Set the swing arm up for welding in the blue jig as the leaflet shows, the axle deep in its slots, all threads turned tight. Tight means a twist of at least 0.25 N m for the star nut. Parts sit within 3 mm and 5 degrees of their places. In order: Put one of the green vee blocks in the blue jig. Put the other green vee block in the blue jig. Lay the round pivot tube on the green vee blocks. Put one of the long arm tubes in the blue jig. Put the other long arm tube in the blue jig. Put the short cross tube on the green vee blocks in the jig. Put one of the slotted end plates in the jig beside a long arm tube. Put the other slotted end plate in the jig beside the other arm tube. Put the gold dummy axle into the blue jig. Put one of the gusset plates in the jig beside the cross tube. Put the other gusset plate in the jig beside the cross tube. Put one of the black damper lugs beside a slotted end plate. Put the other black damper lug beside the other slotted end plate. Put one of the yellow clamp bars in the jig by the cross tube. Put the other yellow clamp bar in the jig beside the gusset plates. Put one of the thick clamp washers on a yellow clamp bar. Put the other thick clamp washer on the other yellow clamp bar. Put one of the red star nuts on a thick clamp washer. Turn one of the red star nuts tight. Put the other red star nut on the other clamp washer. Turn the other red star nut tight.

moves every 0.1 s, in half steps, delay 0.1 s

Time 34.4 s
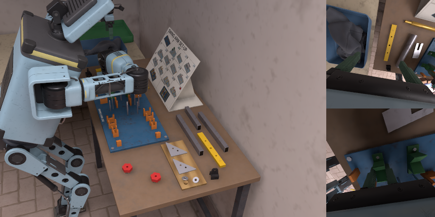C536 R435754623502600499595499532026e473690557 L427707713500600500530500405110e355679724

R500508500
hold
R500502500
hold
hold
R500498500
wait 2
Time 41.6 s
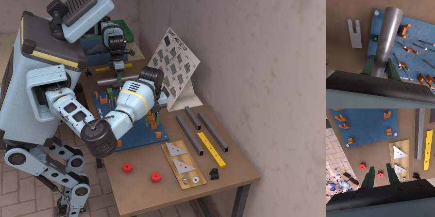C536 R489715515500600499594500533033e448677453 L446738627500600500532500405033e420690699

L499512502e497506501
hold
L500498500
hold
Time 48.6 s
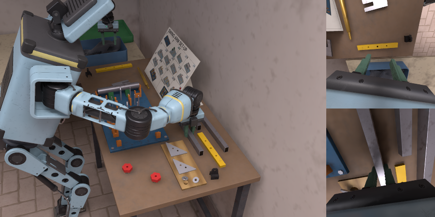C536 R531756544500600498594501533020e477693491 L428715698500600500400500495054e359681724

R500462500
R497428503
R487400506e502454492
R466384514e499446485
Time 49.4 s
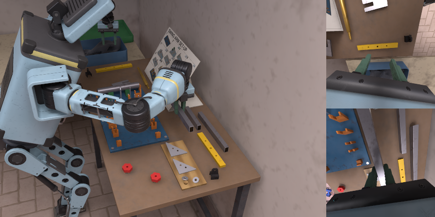C536 R514725552501600498595500532020e475680486 L428715698500600500400500495054e359681724

R375490548e497498495
R373500550e504502508
R373500550e509504518
R373498548502500501500e512498529
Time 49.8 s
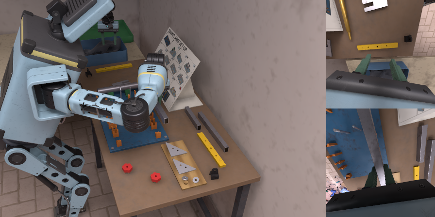C536 R487724562501600499595499532020e476680487 L428715698500600500400500495054e359681724

R373500548e516496543 L500498500
R373502550e520496561
R373502550499502502500e523496579
R371508549e522494589
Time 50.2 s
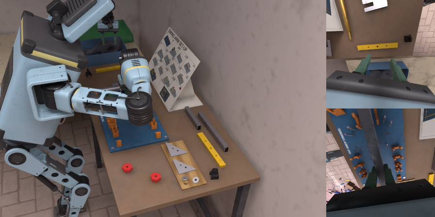C536 R457724574502600499595499531020e480679499 L428715698500600500400500495054e359681724

R376518546
R390542542
R411564535
R447562521
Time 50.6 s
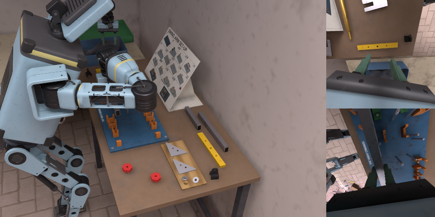C536 R436734582502600499595499531020e483683520 L428715698500600500400500495054e359680724

R479548508
R495528503
R500510500
R500502500
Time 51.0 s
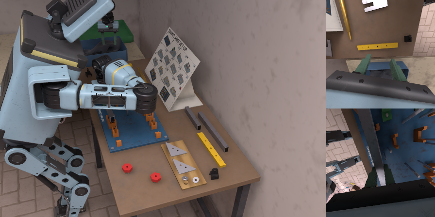C536 R435740582501600499595499531020e482688522 L428715698500600500400500495054e359680724

hold
hold
hold
R499498504
R499498508498502499500
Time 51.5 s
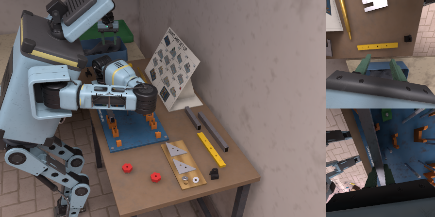C536 R435740582501600499595499531020e482688522 L428715698500600500400500495054e358680724

R499502508
R499506504
R500508500
R501508498
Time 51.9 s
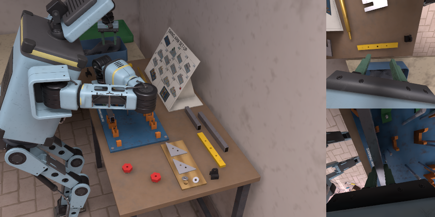C536 R435742583501600499595499531020e482689523 L428715698500600500400500495054e358680724

R500510500
R499510502
R499510502
R499512502
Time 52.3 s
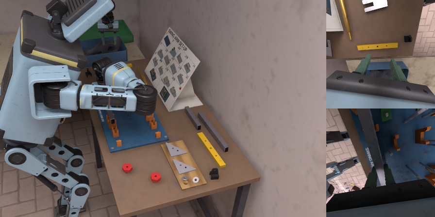C536 R435743583502600499595499531020e482690523 L428715697500600500400500495054e359680724

R497512503
R497512503
R497512503
R497512503
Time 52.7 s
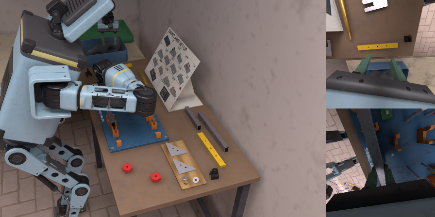C536 R435746583502600497595499531020e482691523 L428715698500600500400500495054e358680724

R497510503
hold
hold
hold
R500498500500500500500
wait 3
R500500500500500500510
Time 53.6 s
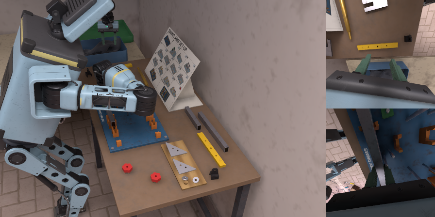C536 R435747583502600497595499531020e482692524 L428715698500600500400500495054e358680724

hold
hold
hold
R500494500502500501500
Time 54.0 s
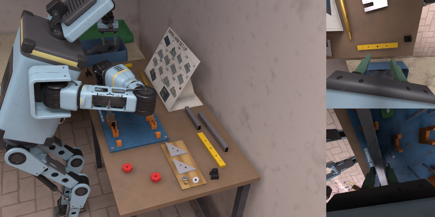C536 R435747583502600497595499531030e482692524 L428715698500600500400500495054e358680724

R497482501503500503500
R497462501
R500430500
R519414493
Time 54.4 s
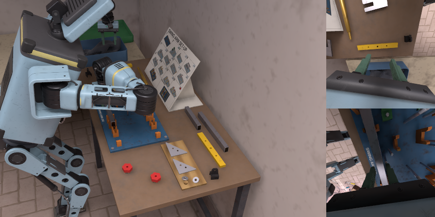C536 R435736583501600499595500531030e482687523 L428715698500600500400500495054e358680724

R559424481
R596448468502500501504
R617470462502498501500
R624484460e486494407
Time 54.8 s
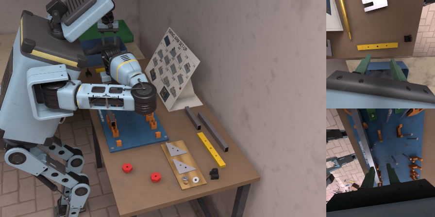C536 R453726577500600500595500532034e482681507 L428715698500600500400500495054e358680724

R624490462502498501500e482494419
R621492463502498501500
R619492463
R605494467500498500500
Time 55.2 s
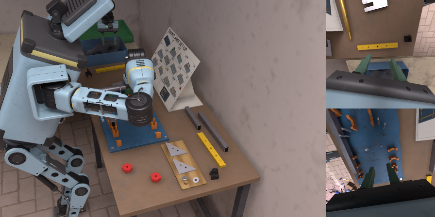C536 R479724569499600500594501533034e478680492 L428715698500600500400500495054e358680724

R574496478
R544498487
R518500495
R504500499
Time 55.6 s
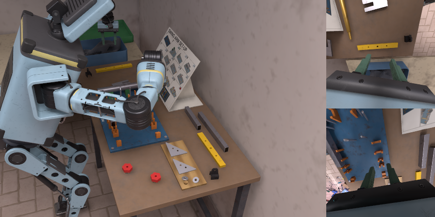C536 R490723565499600500594501533034e477681490 L428715698500600500400500495054e358680724

hold
hold
B503500500
B513499500
B527498500
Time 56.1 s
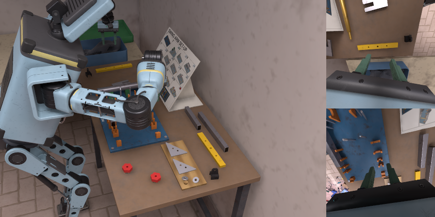C536 R491723566500600500594500533034e479681491 L429715698500600500400500495054e360680724

B536498500
B534498500
B521499500
hold
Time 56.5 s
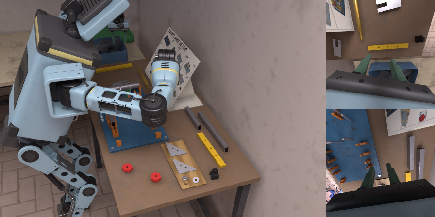C536 R506724569499600500594501533034e492681494 L444716702499600500400499495054e373680727

hold
hold
hold
hold
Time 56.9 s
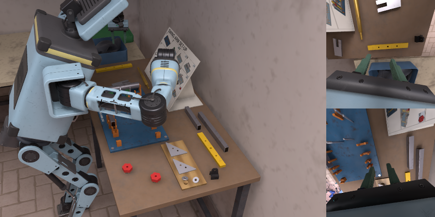C536 R504723569499600500594501533034e491681494 L442715701500600500400500495054e373680727

hold
hold
R514500494
R537502489
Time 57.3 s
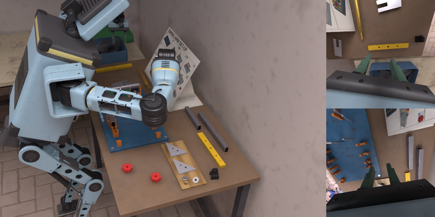C536 R506723568499600500594501533034e491681494 L442715701500600500400500495054e373680727

R568502478
R593502471
R610502466
R617504464
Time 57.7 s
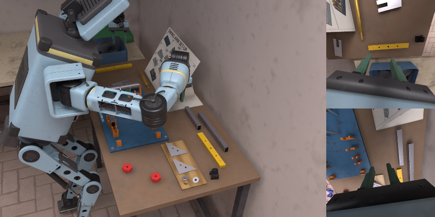C536 R523724563499600500594501533034e491681494 L442715701500600500400500495054e373680727

R619504463499498497500
R619506463
R614508465
R605512468
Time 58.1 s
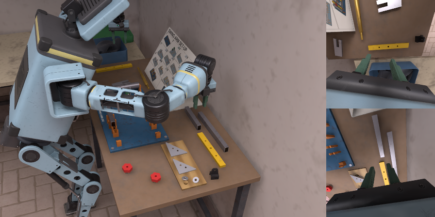C536 R551725553499600499594501534034e494680502 L442715701500600500400500495054e373680727

R572518477
R537522489
R516516497
R506508500
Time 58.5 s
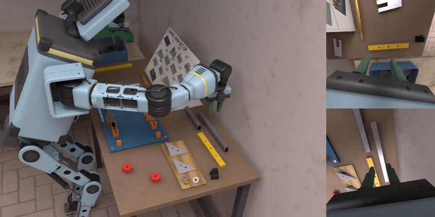C536 R559729551499600499594501534034e495681508 L442715701500600500400500495054e373680727

R502504501
hold
hold
hold
R500518500
